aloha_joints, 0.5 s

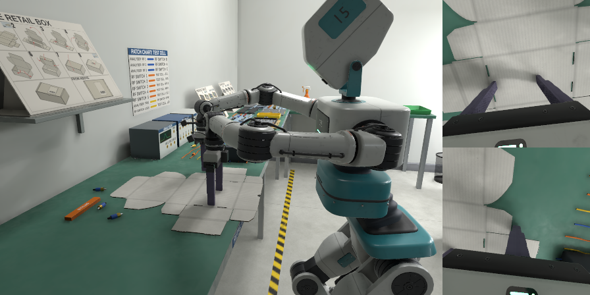R joints 106 31 -113 70 -72 81 -139, 572 -229 22, 0 0 -100, -10 -99 0, 0. L joints 94 14 -92 81 -85 89 -119, 492 28 16, 0 -1 -100, -9 -100 1, 110. Torso joints 226. Base. Camera 351 1033 461, 11 -96 -26, -99 -12 -1
[1.649, 0.249, -1.605, 1.412, -1.490, 1.557, -2.071, 0.86, 1.850, 0.538, -1.972, 1.218, -1.253, 1.419, -2.433, 0.00, 0.226, 0.000, 0.000, 0.000]

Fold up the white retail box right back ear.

[1.634, 0.250, -1.614, 1.411, -1.501, 1.542, -2.075, 0.86, 1.839, 0.509, -1.965, 1.204, -1.254, 1.416, -2.416, 0.00, 0.226, 0.000, 0.000, 0.000]
